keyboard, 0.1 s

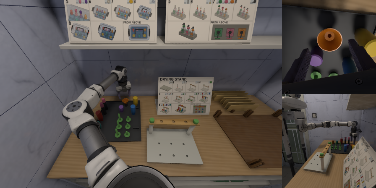R -133 523 590, 0 100 0, 94 0 35, 69. Base. Camera 638, 0 65 76, 100 0 0

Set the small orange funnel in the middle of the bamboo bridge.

> f4
